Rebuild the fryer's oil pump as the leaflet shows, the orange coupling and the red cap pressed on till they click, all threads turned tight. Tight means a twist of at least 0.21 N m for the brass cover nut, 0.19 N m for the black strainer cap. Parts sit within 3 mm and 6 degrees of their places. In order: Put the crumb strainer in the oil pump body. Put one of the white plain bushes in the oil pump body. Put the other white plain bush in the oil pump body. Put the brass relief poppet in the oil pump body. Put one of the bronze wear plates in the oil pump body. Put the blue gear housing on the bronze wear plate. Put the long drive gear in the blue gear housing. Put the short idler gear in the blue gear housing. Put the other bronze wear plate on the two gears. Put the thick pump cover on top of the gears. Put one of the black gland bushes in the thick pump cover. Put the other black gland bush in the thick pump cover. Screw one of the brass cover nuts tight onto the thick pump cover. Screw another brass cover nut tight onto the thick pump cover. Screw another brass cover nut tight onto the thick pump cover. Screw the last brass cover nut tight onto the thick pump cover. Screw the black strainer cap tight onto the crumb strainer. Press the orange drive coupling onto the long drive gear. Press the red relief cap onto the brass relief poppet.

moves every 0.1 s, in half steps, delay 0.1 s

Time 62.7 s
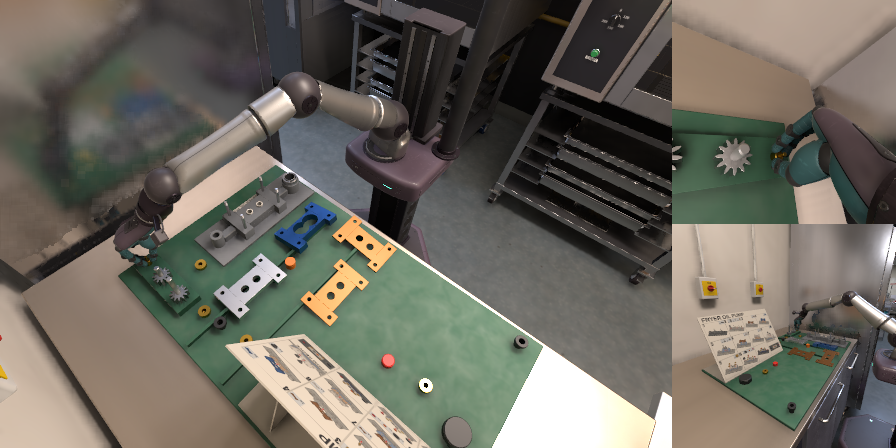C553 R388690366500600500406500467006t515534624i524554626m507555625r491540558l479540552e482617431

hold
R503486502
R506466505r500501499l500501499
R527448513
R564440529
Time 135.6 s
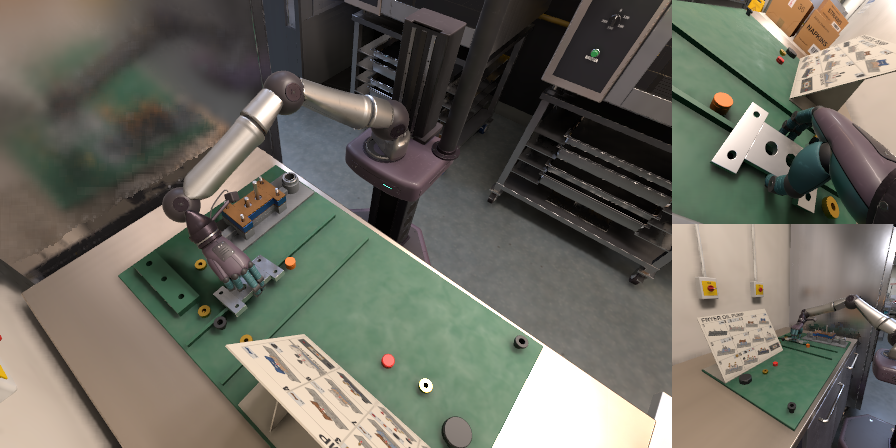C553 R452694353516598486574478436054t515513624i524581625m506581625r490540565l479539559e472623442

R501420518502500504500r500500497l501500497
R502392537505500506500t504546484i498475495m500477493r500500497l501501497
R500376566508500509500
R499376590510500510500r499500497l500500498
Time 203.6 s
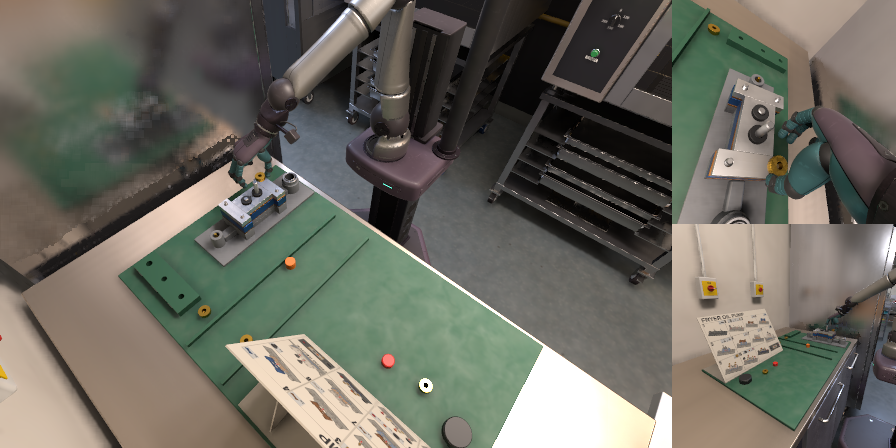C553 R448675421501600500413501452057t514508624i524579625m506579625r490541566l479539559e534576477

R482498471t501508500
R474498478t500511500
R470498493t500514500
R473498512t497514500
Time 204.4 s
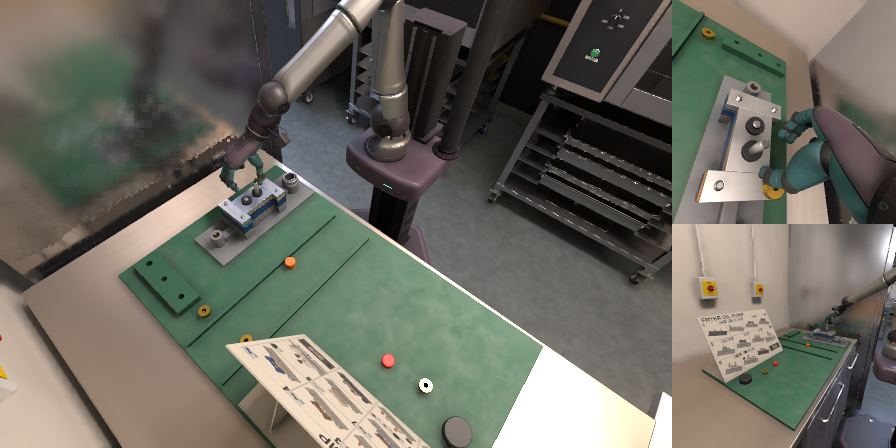C553 R444675419501600499412500452046t529519624i524579625m506579625r490541566l479539559e529577479

R505500539t483501499
R515502537t479497500
R522504524t476490501
R521504511t473484502
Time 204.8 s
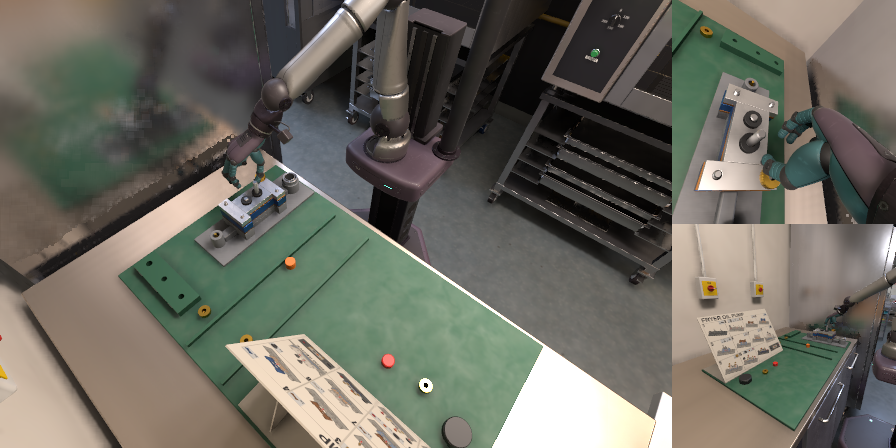C553 R446674421500600499412499453031t531533621i524579625m506579625r490541566l479539559e533577478

R516504499t470477502
R508504493t467472501
R502504491t467468499
R497506490t468465498
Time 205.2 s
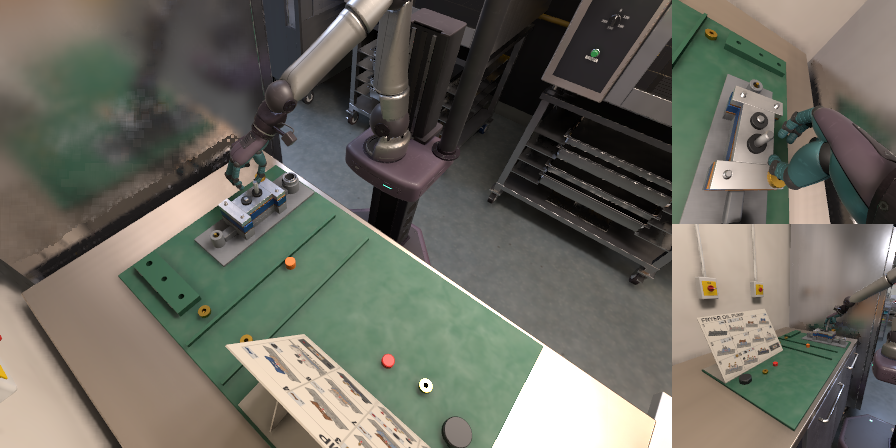C553 R447674418500600499412499452033t519532622i524579625m506579625r490541566l479539559e533576477

R489506491t471463496
R481506498t474463494
R479506511t476464493
R478506529t477469492
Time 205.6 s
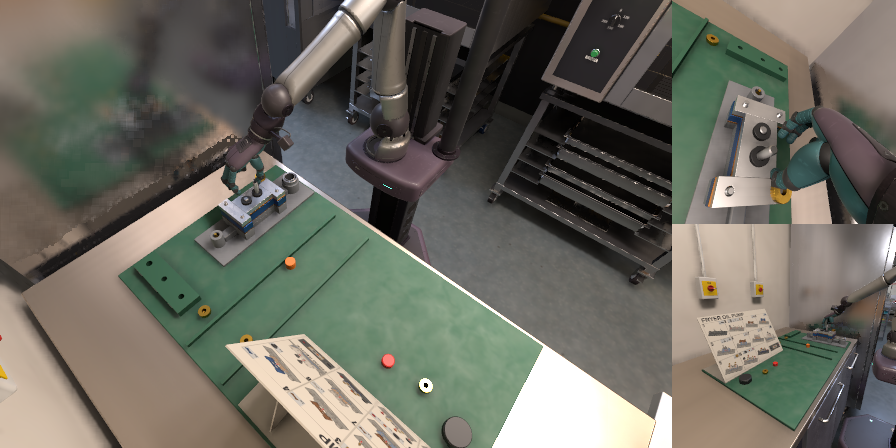C553 R445674415500600499412499452048t512517625i524579625m506579625r490541566l479539559e529577478

R487506540t479474492
R495508546t479478493
R501508551t479481493
R505508552t480482494
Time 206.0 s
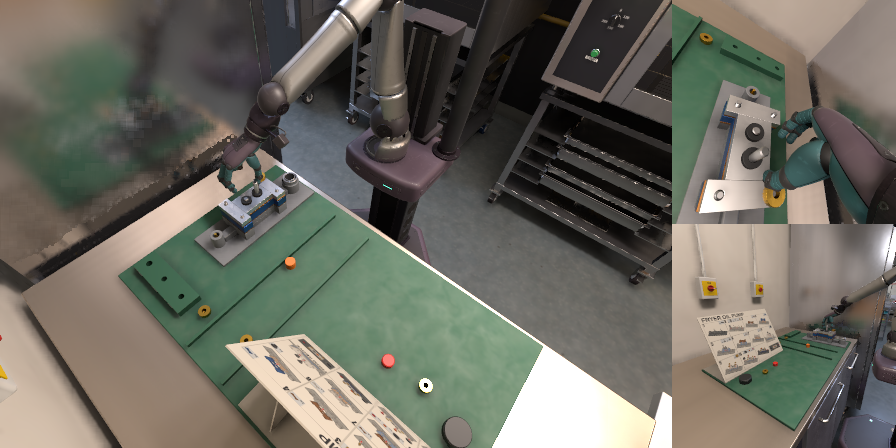C553 R443674417500600498412499453048t523517625i524579625m506579625r490541566l479539559e529577478

R513508553t478482495
R522508547t477481496
R530508536t476480497
R536510522t475477498
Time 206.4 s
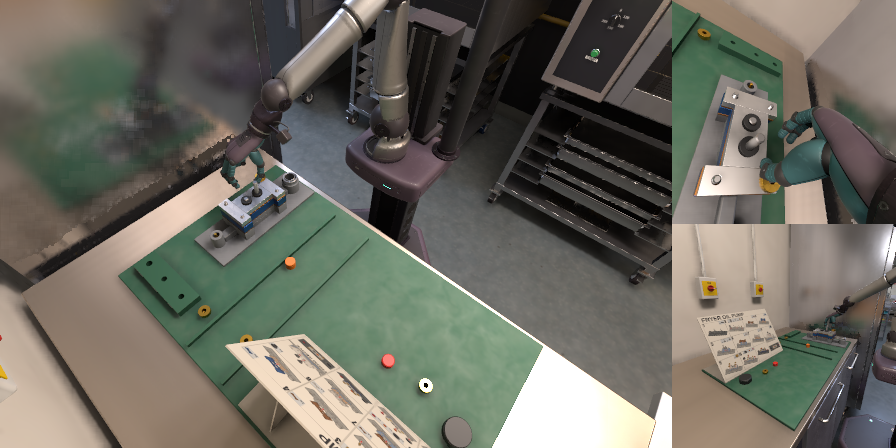C553 R446674421499600498411499454036t532529621i524579625m506579625r490541566l479539559e534576478

R532510517t476474500
R523508515t478473501
hold
Rt498499501
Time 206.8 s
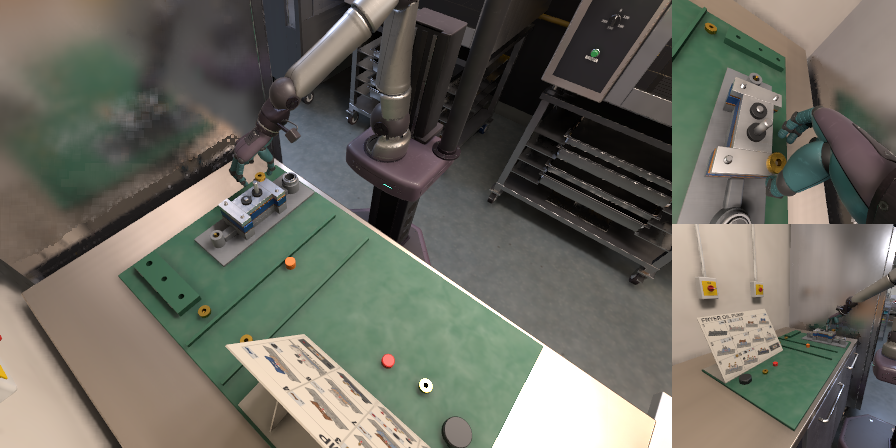C553 R450675424500600500412500453060t510505622i524579625m506579625r490541566l479539559e537576477

Rt504508502
Rt503509502
Rt501507501
Rt502503501
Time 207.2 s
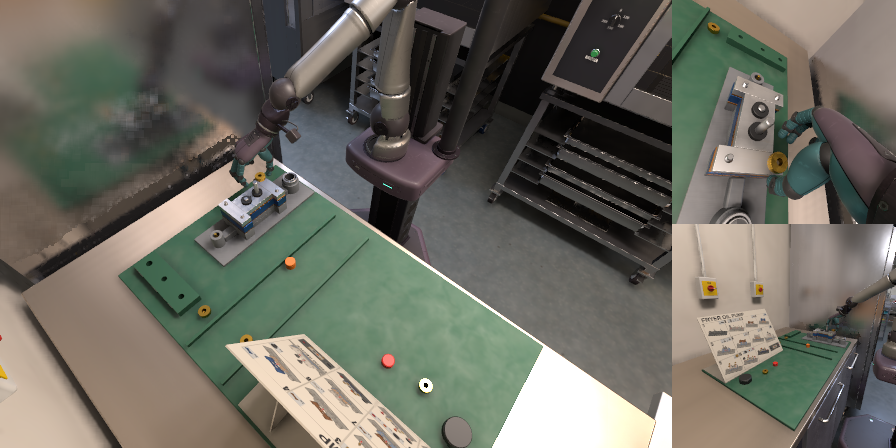C553 R450675423500600500412500452052t513513624i524579625m506579625r490541566l479539559e537576477

hold
R500498500
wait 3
R506500505t500505500i500495500m500495500
R512500507
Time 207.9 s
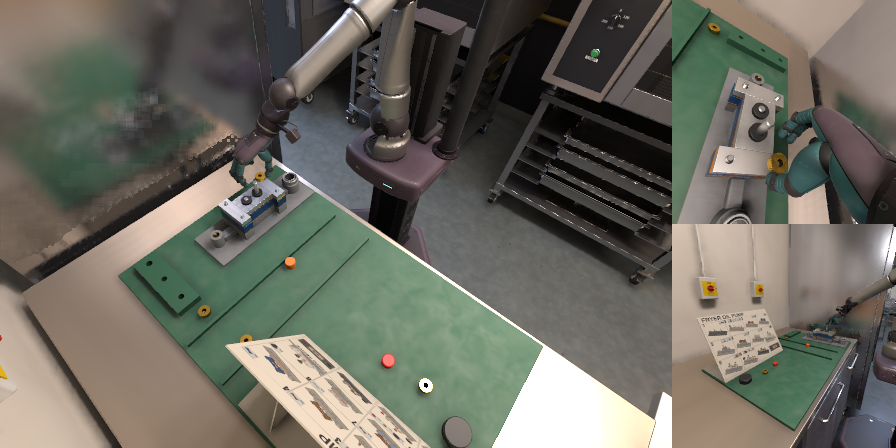C553 R450675423500600500412500452051t515514625i524579625m506579625r490541566l479539559e537576477

R517500511i500495500m500495500
R518500509t500505500i500495500m500495500
R514502508t500505500i500495500m500495500
Ri500496500m500495500
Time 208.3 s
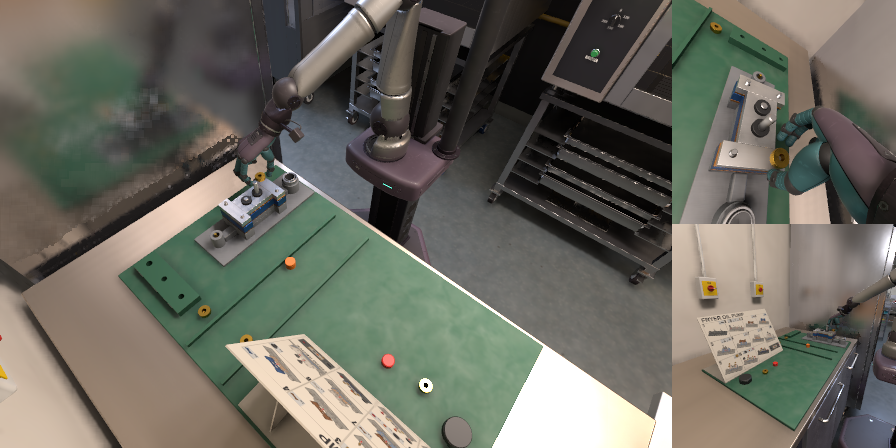C553 R452675424500600500412500452038t515520625i524572625m506572625r490541566l479539559e541576474

Rt500505500i500496500m500495500
Rt500505500i500496500m500495500
R500498503500510500500t500505500i500496500m500495500
R500500503500520500500t500505500i500495500m500498500
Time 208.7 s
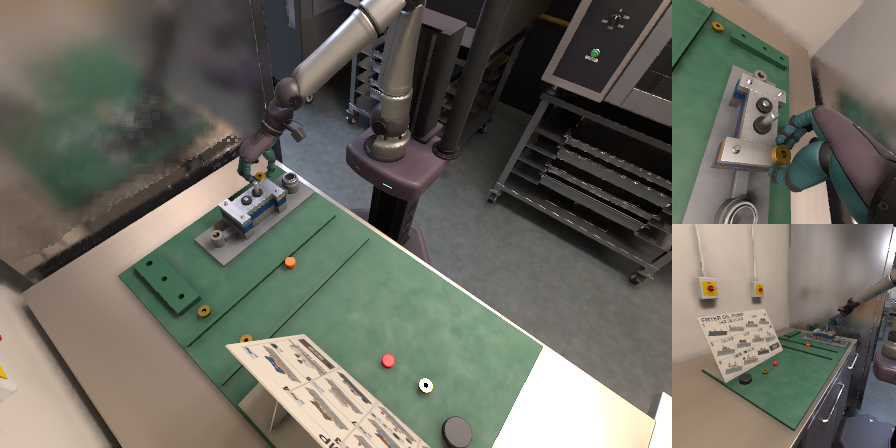C553 R453675424500600500412500452027t515525625i524567625m506567625r490541566l479539559e542576474

R502500501500530500500t500506500i500495500m500501500
R502500501500532500500t500501500i500495500
R502498501500524500500t501510497i499496499m500494498r500500499
Rt502518494i498492497m500488496r500500497l500500497
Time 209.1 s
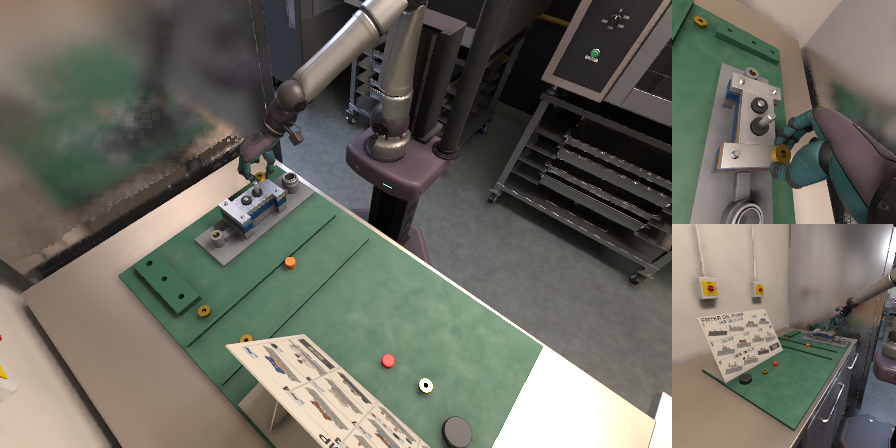C553 R453675424500600500406500465023t515528625i524564626m506568626r490541566l479539559e542576473

Rt502520493i498492497m500488496l501500497
Rt502520494i498490497m500487496r500500497
Rt502520493m500487495r500500497l501501498
Rt502523492i498488496m499485494l501501498
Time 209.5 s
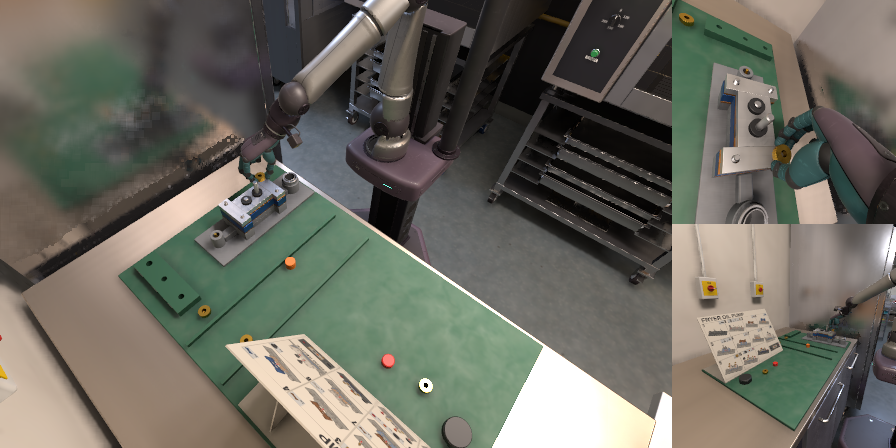C553 R453675424500600500405500469019t515530624i524564625m506566626r490541562l479539556e542576473

R500500503500506500500t503527489i498487495m499484493r500500497l500500498
R499500504500518500500l500500498
R501500506500528500500r500501497l500500498
R500498507500536500500t503526490l500501498
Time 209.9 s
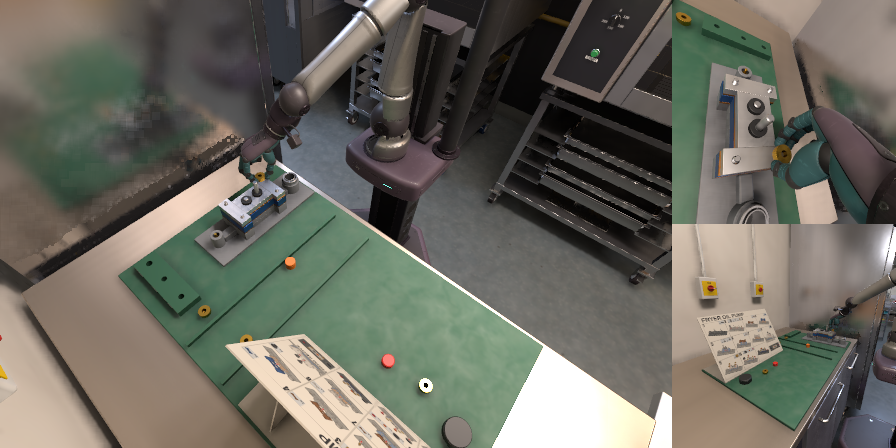C553 R453676424500600500404500474018t515531624i524563625m506566625r490540559l479540553e542576473

R500498507500540500500
R500498507500542500500m499483493r499501498l500501499
R500498507500542500500
R498498509500542500500e462504516
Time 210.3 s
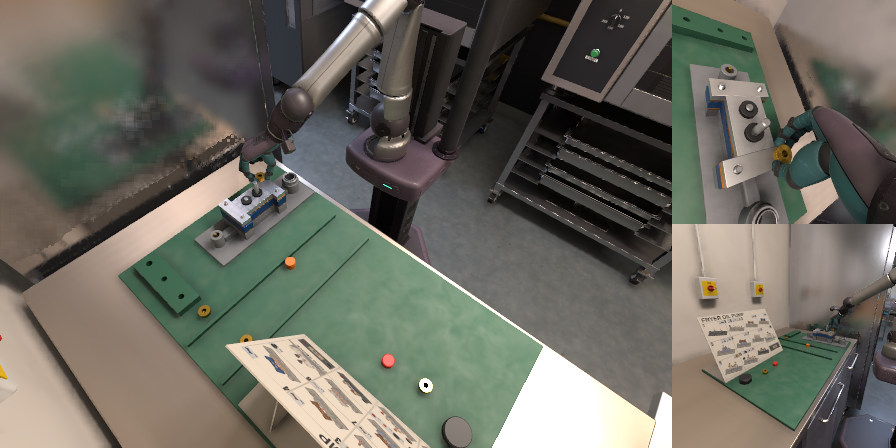C553 R453675424500600499400500494018t513531624i524562625m506567626r490542557l478541552e539576474

R498498509500538500500
R500498503500490500500t508526490i498489497m499481492r500501499l500501499
R500498503
hold
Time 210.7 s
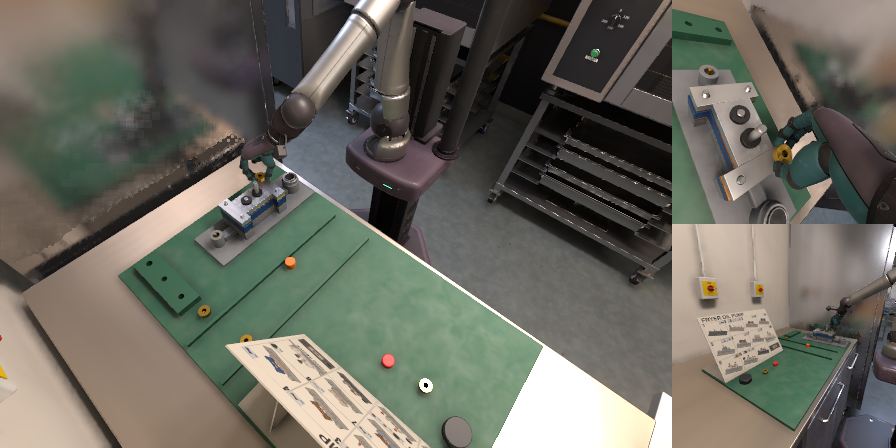C553 R453675424500600499400500503018t513531624i525562625m505567626r490542556l478542551e537576475

hold
hold
R500498503500510500500
R500498503500520500500e490500497
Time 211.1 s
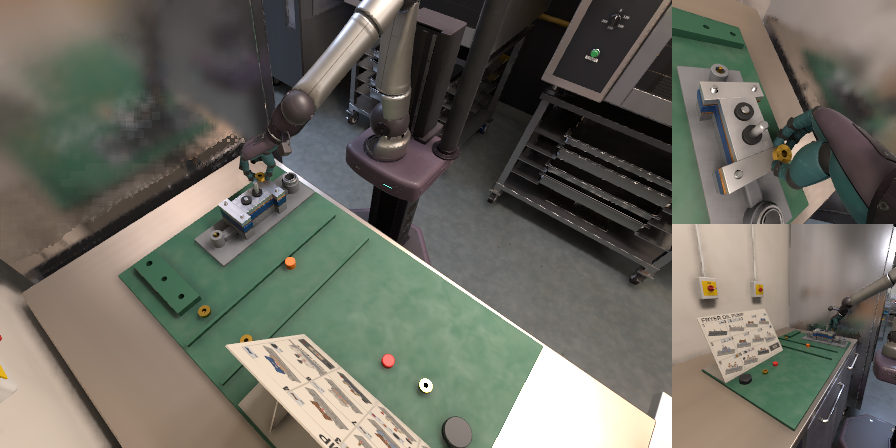C553 R453675424500600499400500498018t514531624i525562625m505566626r490543556l478542551e538576475

R499498502500528500500t506526490i496488495
R499498502500530500500
R499498502500532500500
R500498503500532500500
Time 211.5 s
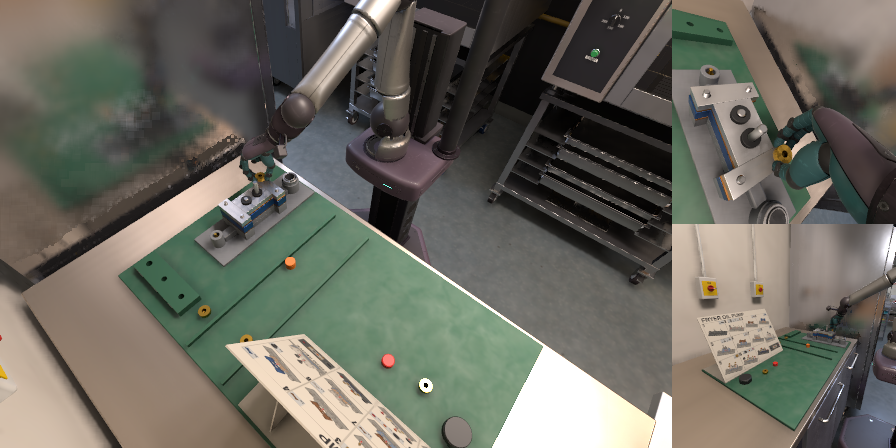C553 R453675423500600499401500511018t513531624i524562625m505566626r490543556l478542551e534576475

R500498503500530500500t510527490i498488496
R500498503500528500500
hold
R502498504500512500500t502524490m500482492
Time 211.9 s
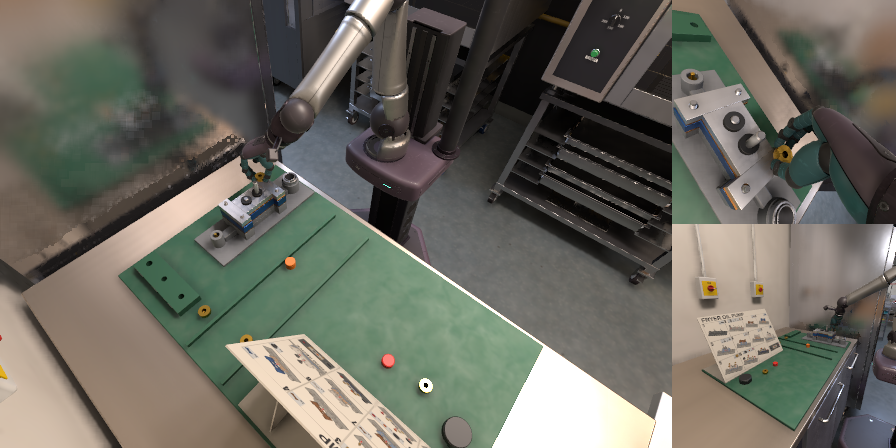C553 R452675423500600499404500527015t520533624i524560624m506566626r490543556l478542551e529577476

Rt495518492m500481491
hold
Rt492517493
hold
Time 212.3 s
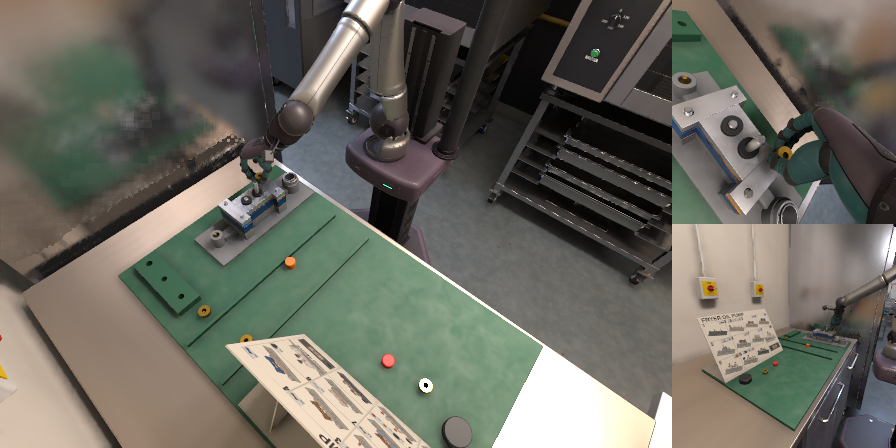C553 R452675423500600499405500530011t524537623i524559624m506566625r490543556l478542551e529577475

R505498506
Rt496509497i499496498m499490496
Rt501500500i500501500m500499500
R505496506t500498500i500502500m500502500
Rt500496500i500504500m500504500
R502496504500494500500t496488500i500510500m500509499r500499502l500499501
R502498504500482500500t492485501i500511500m500509499r500498506l501497503
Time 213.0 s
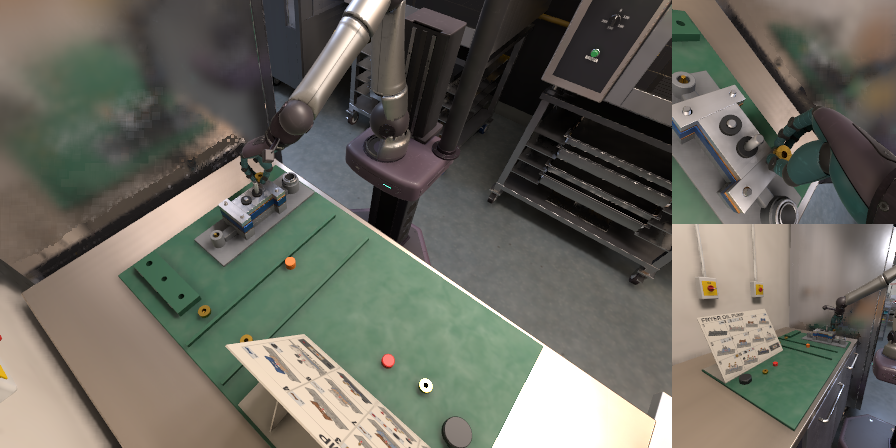C553 R452675424500600499405500531019t525533623i524564625m506570626r490543556l478542551e530577475

R499500504500472500500t491487501i499510501m500503500r500499504l501498506
R501502506500468500500t494494501i500504501r500499503l501499504
R499502504500466500500m500497500r500499505l500500502
R498502506500464500500t499501500i500499500l500500502
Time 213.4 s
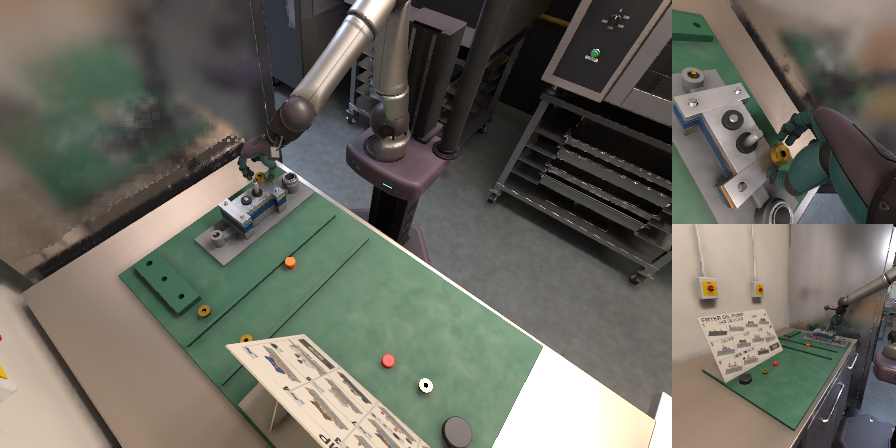C553 R452675424500600499401500517040t516519624i524575626m506575626r490541561l479540556e534576475

R498500506502470501500i500499500r500500504
hold
Rr500500501l500500502
hold
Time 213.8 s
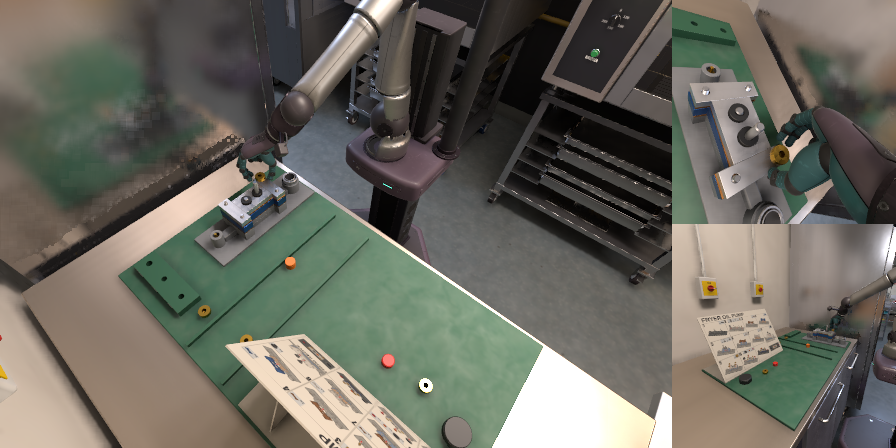C553 R452675425500600500400500502038t515520624i524573626m506574625r490540565l478540558e537576475

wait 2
R502500501l501499501
hold
R503502502
hold
R502500501498500499500
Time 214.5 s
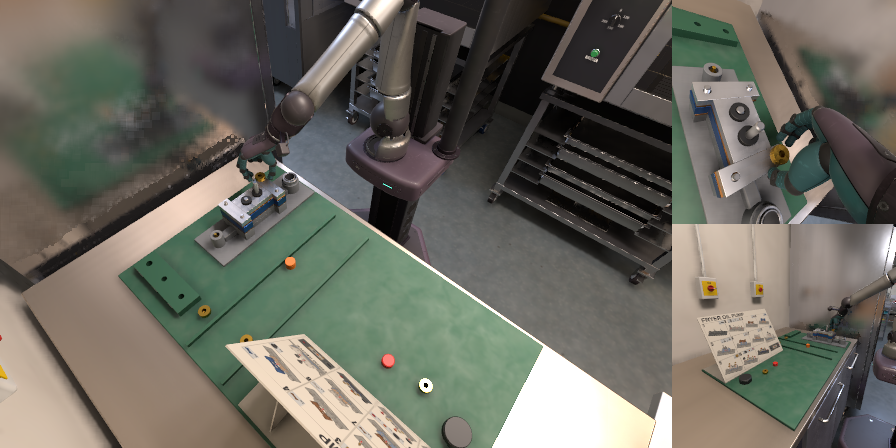C553 R452676425500600500400500501038t515520624i524573626m506574625r490540566l479539560e538576474

hold
hold
hold
hold
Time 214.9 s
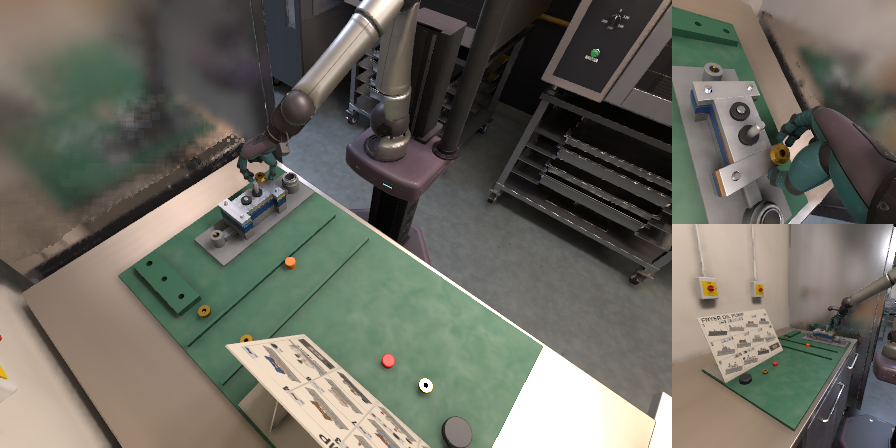C553 R452676425500600500400500501038t515520624i524573626m506574625r490540566l479539560e538576474

Rt500504500i500494500m500495500
R499500502502500501500
Rt500504500i500494500m500495500
Rt500503500i500494500m500495500
Rt500503500i500494500m500495500
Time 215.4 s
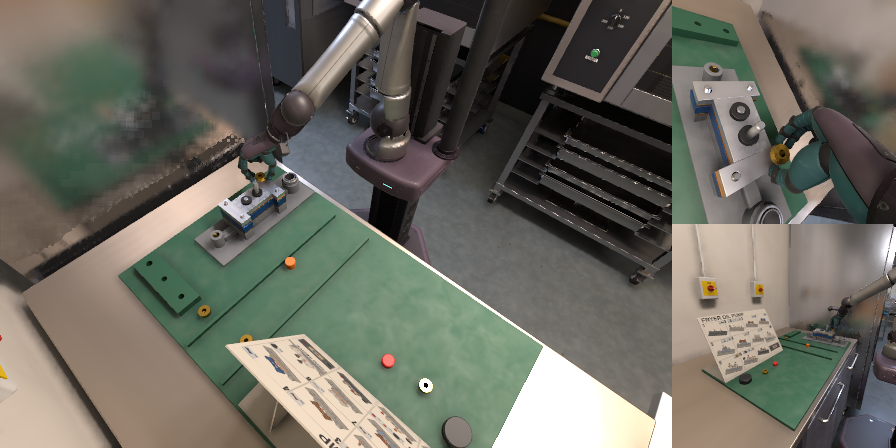C553 R452676425500600500400500501029t515524624i524567626m506568625r490540566l479539560e537576475

Rt500504500i500494500m500495500
Rt500504500i500499499m500495500
Rt499499500m500498500
Rt500510498i498492498m500495498r500500499l500500499
Rt502522493i498486496m499490495r500500497l500500497
Rt502523493i498486496l501500497
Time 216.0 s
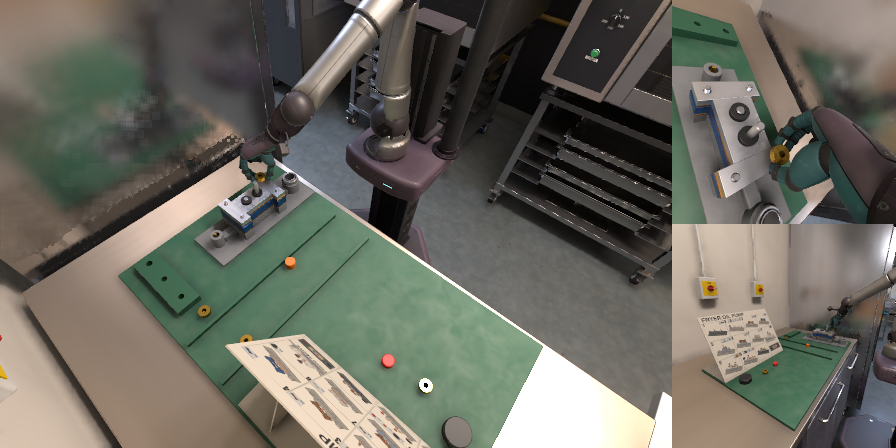C553 R452676425500600500400500501021t515527624i524563625m506563625r490540565l479539559e537576475

Rr500500497
Rt502520493m500491496r500500497l501501497
hold
Rr500500497l500500498
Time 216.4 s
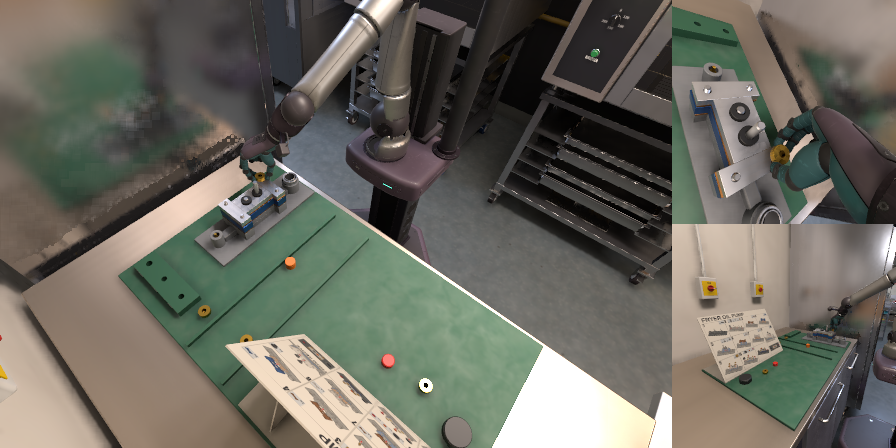C553 R452676425500600500400500501019t515528624i525562625m506562625r490540561l479540555e537576475

Rt502520494r500501497l500500498
R500498503
hold
Rr500501498l500501498
hold
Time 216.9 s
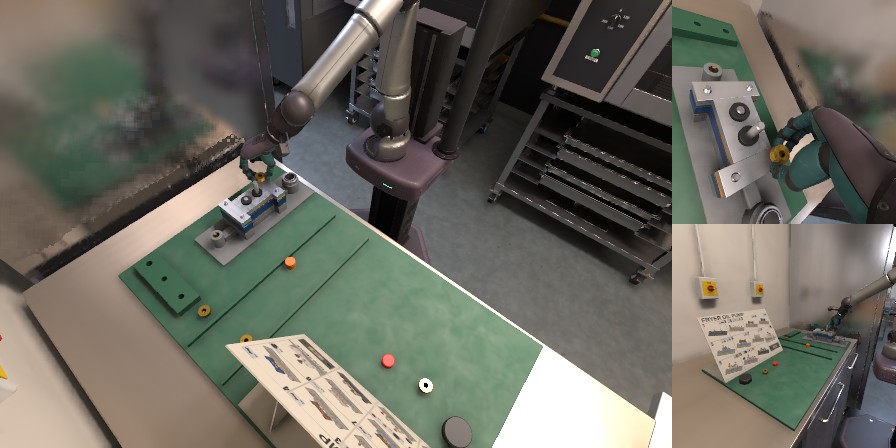C553 R452676425500600500400500501019t515528624i525562625m506562625r490541557l479540552e538576474

hold
R500498503500504500500r499501499l500501499
R500498503500514500500
R500498503500522500500
R500498503500528500500
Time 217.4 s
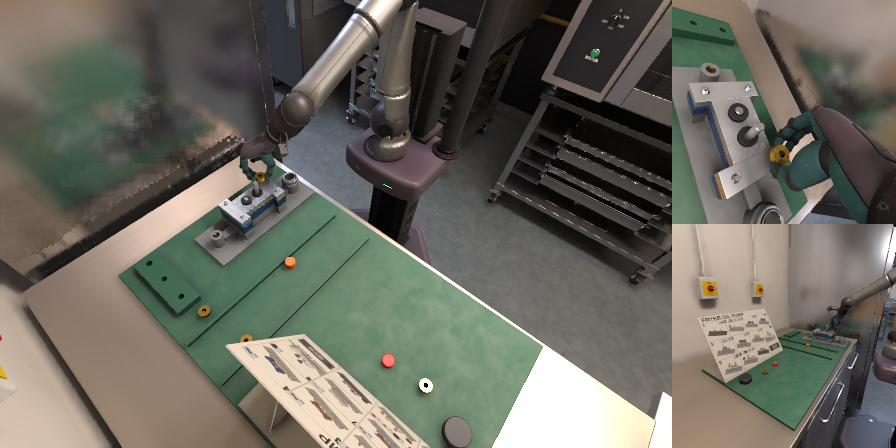C553 R452676425500600500400500507019t515528624i525562625m506562625r490542556l478542551e536576475

R500498503500530500500
R500498503500532500500t504523492i497487496m500490496r500501500
R500498503500532500500t505526491i497485495m500488495e461506508
R500498503500532500500t507529489i496484494m499487494
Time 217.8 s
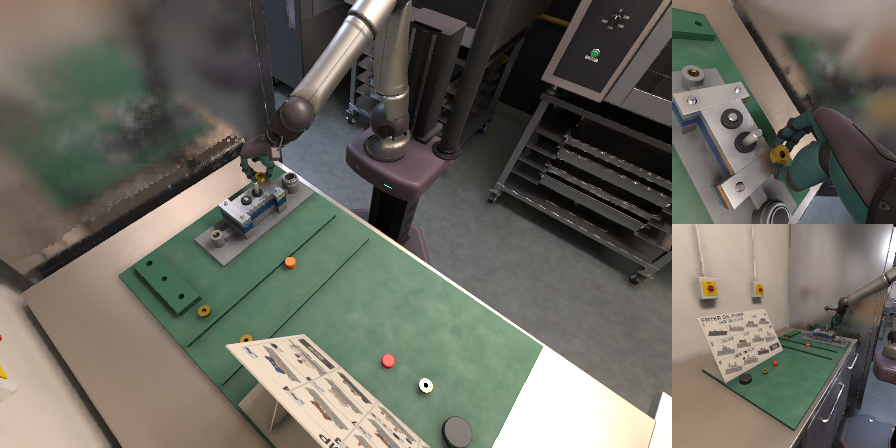C553 R452676425500600500403500524019t512528624i525561625m506563625r490542556l478542551e531577475

R500498503500532500500
R502498504500532500500t509529489
R501498506500530500500
R501498506500524500500t512529488m500486493
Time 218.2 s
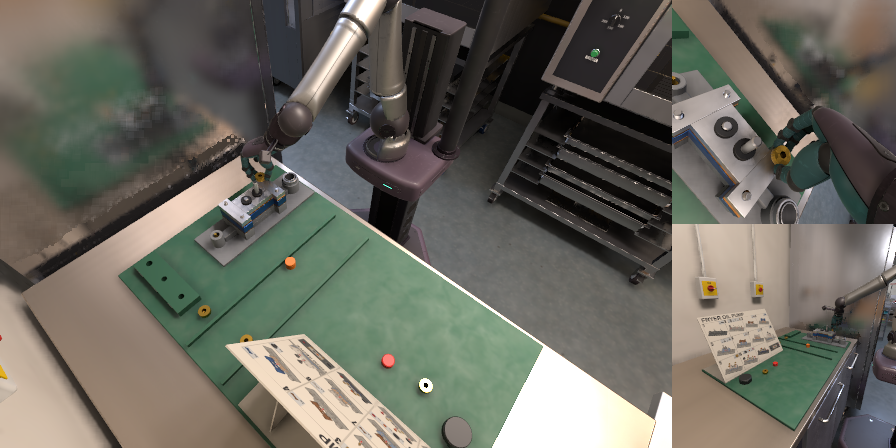C553 R452676425500600500408500540018t510529624i524562625m505562624r490543556l478542551e526578476

R500498503500516500500
R500498500500512500500i497483494m501490496
R500498500500512500500
R500498500500512500500t512529489m500490496
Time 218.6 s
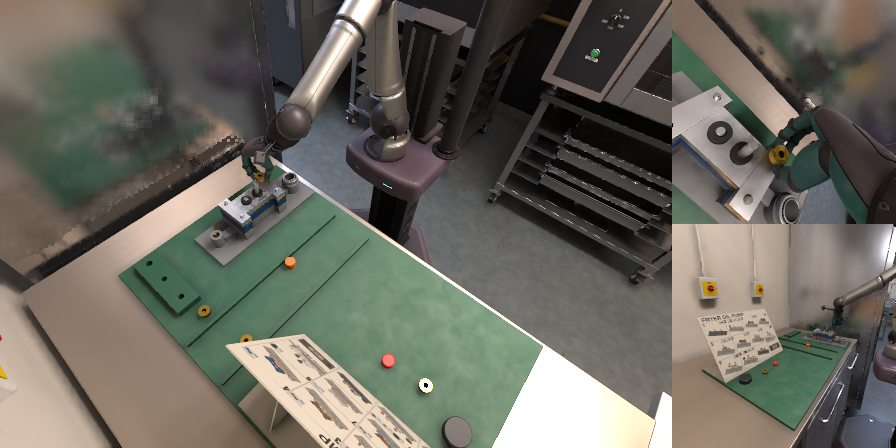C553 R452676425499600500412499547018t511529623i524562626m506561624r490543556l478542551e523578475

R500498500500514500500
R500498500498520499500t513529489i497482493m499489495
R500498500498526499500
R498498499498530499500
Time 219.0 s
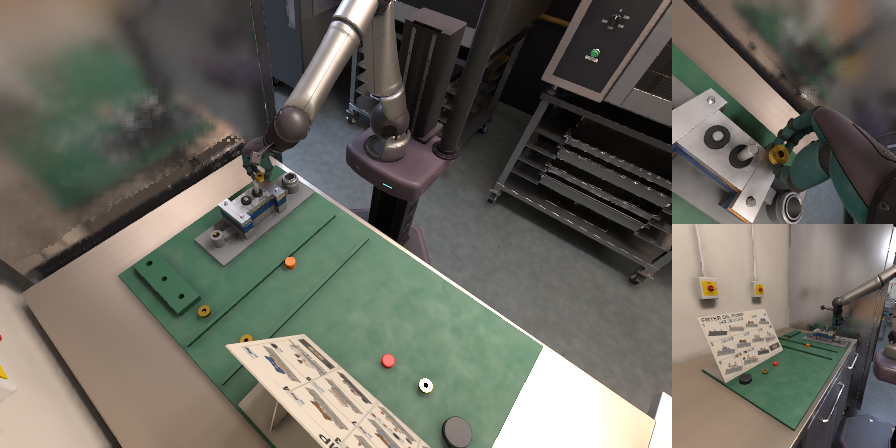C553 R452676425500600500417500556017t512529624i525562626m506560624r490543556l478542551e520579475

R498498499500532500500t513530488i495482493
R498498499500532500500
R498498499500528500500
R498498499500522500500
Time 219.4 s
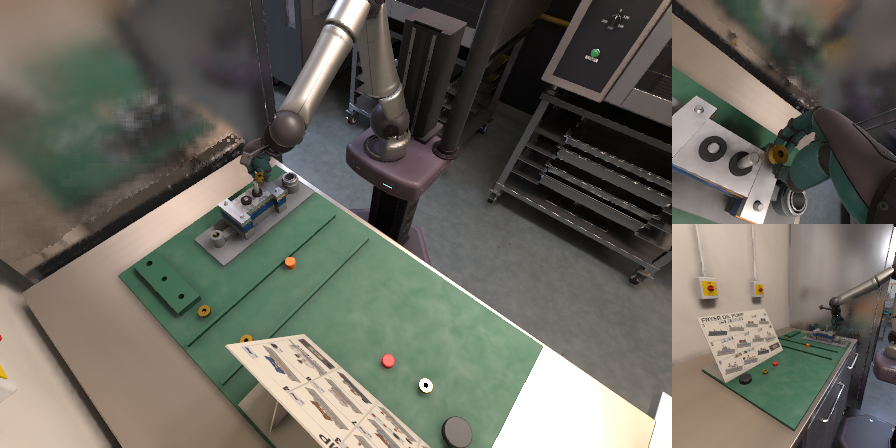C553 R452676425500600500427500569018t512528624i524562626m506560624r490543556l478542551e516580473

R498498499500516500500t514530488m500491496
R498498499500514500500
R498498499498512499500e480506500
R497498498498512499500
